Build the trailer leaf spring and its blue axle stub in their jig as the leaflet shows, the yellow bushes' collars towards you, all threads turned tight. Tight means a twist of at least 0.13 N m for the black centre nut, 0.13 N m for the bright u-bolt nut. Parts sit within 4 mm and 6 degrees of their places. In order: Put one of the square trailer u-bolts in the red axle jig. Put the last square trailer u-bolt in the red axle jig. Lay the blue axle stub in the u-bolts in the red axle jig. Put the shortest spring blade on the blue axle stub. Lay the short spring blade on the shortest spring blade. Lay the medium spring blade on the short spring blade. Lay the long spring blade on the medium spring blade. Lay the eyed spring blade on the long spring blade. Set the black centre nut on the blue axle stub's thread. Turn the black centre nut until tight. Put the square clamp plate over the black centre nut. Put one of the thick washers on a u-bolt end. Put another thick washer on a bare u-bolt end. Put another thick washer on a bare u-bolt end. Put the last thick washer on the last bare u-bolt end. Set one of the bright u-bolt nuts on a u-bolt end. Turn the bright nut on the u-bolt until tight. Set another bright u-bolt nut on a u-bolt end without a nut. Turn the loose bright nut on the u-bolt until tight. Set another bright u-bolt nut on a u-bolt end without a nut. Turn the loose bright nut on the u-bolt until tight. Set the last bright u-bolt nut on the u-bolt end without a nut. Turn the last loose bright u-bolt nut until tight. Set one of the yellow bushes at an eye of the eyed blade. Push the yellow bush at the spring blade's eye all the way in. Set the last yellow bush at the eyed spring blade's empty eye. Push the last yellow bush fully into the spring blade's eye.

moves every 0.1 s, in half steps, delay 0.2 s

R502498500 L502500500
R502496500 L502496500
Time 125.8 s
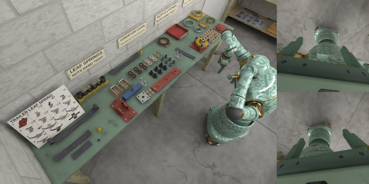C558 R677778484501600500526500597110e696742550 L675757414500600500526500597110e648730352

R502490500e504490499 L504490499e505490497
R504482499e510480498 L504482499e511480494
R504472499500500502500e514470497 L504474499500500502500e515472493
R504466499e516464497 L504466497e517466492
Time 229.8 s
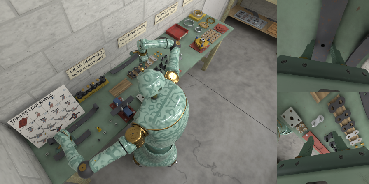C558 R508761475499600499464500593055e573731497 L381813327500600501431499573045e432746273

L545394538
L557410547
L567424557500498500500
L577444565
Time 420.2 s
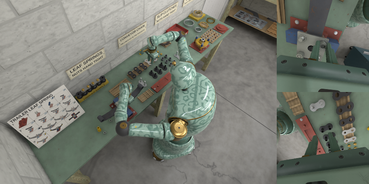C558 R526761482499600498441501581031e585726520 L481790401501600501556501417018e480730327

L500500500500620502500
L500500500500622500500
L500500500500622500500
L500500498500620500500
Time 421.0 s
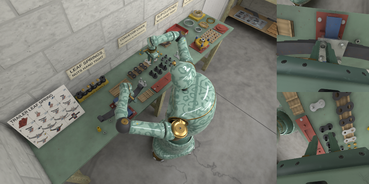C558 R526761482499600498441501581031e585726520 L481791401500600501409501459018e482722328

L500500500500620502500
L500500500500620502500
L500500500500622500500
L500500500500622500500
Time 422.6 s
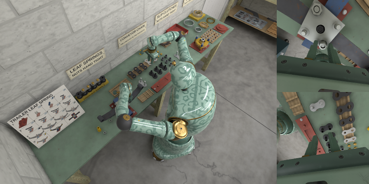C558 R526761482499600498441501581031e585726520 L481791401500600500518499598029e483716330

L502500498500378500500
L502498500500378500500
L502498500500380500500
L500500500500380500500
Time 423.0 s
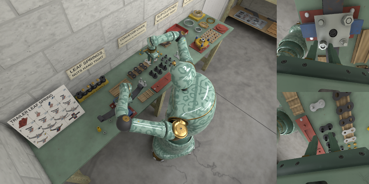C558 R526761482499600498441501581031e585726520 L481791401500600500436500577029e482719329

L500500500500378500500
L502498500500378500500
L502498500500380502500
L502500500500380500500
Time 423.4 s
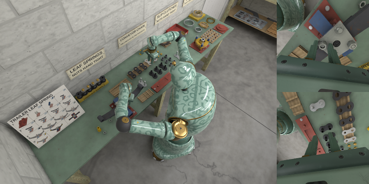C558 R526761482499600498441501581031e585726520 L481791401501600501400501500029e482721328

L500500500500378500500
L500500500500378500500
L500500500500380500500
L502498498500380500500
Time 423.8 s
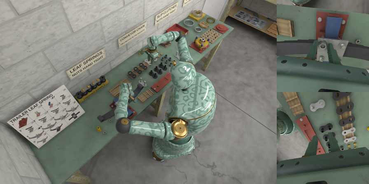C558 R526761482499600498441501581031e585726520 L481791401500600501435501424029e481725328

L502500500500378500500
L502500500500378500500
L502500500500380500500
L500498500500380500500e498530498
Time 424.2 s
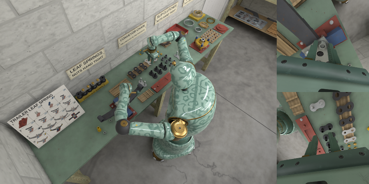C558 R526761482499600498441501581031e585726520 L481791401500600501517501401029e481729327

L500500500500378500500
L500500500500378500500
L502500500500388500500
L502498500500428500500
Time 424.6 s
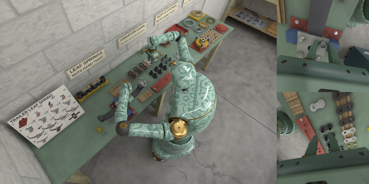C558 R526761482499600498441501581031e585726520 L481791401500600501586501450029e480735327

L502498500500472500500
hold
hold
L500500498500548500471
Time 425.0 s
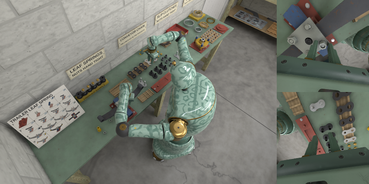C558 R526761482499600498441501581031e585726520 L481790401500600501600500491029e480737327

L500500498500596500500
L502500500500620500500
L502500500500622500500
L502500500500622500500
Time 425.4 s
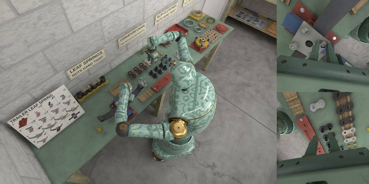C558 R526761482499600498441501581031e585726520 L481791401500600501586500449018e480733327

L502500500500620500500
L502500500500620500500
L502500500500622500500
L502500500500622500500
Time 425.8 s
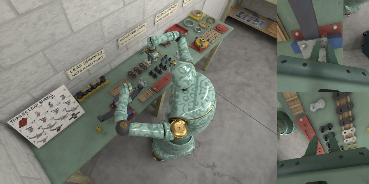C558 R526761482499600498441501581031e585726520 L481791401500600501517501401018e481729327

L502500500500622500500
L502500498500620500500
L502500498500620500500
L502500498500622500500
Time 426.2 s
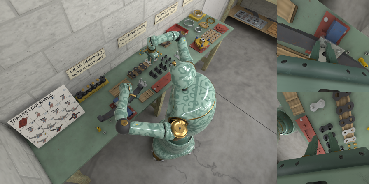C558 R526761482499600498441501581031e585726520 L481791401500600501435501424018e481724328

L502500498500622500500
L502500498500620500500
L500500498500620500500
L500500498500622500500
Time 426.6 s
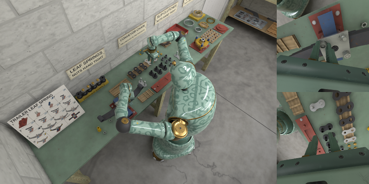C558 R526761482499600498441501581031e585726520 L481791401500600501400500501018e482721329

L500500498500622500500
L500500498500622500500
L500500498500620500500
L500500498500620500500
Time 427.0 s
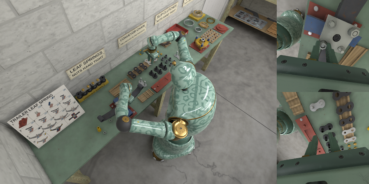C558 R526761482499600498441501581031e585726520 L481791401500600501437500577018e483718329

L500500498500622500500
L500500498500622500500
L500500500500612500500
L500500500500572500500
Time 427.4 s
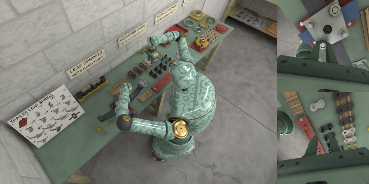C558 R526761482499600498441501581031e585726520 L481791401500600501519499598018e483716330

L500500500500520500511
L500500500500458500500
L500500500500408500500
L500498498500384500500
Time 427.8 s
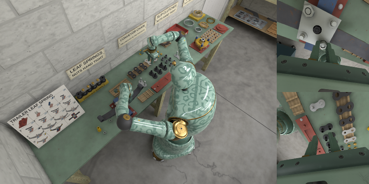C558 R526761482499600498441501581031e585726520 L481791401500600500553499585029e483716330

L502498498500378500500
L502498500500378500500
L502500500500378500500
L500500500500380500500
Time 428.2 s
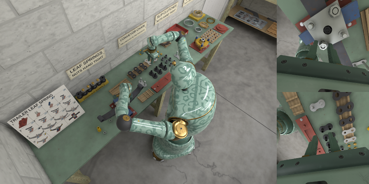C558 R526761482499600498441501581031e585726520 L481791401501600500475500597029e483718329

L500498500500380500500
L502498500500378500500
L502500500500378500500
L502500500500380500500
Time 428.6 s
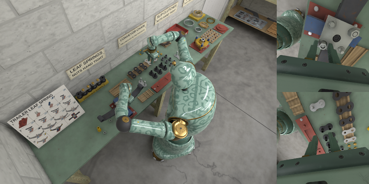C558 R526761482499600498441501581031e585726520 L481791401501600501410500543029e482720329

L500500500500380500500
L500498500500378500500
L500498500500378500500
L502500500498378500500
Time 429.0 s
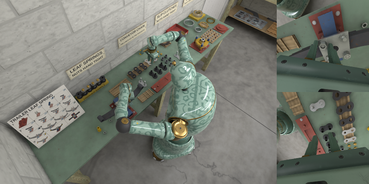C558 R526761482499600498441501581031e585726520 L481791401501600501409501458029e481723328

L502500500498380500500
L502500500500380500500
L500500498500378500500
L500498498500378500500
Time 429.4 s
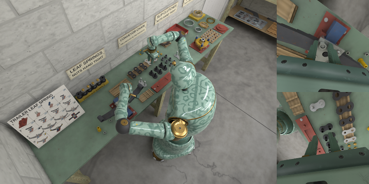C558 R526761482499600498441501581031e585726520 L481791401500600501473501404029e481727327

L502500500500380500500
L502500502500380500500
L502500500500378500500
L500498498500378500500
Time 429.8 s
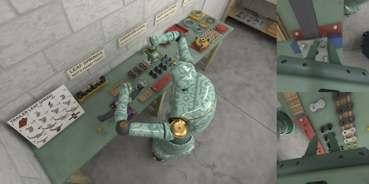C558 R526761482499600498441501581031e585726520 L481791401500600501557501418029e480732327

L500498500500388498500
L500500500500428498500
L502500500500472500500
hold
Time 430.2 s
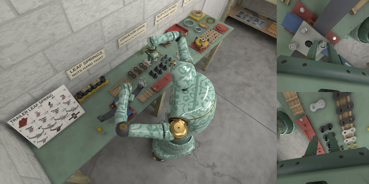C558 R526761482499600498441501581031e585726520 L481791401501600502599499485029e480736327

hold
L500498500500548500471
L500498500498598500500
L500498500500620500500
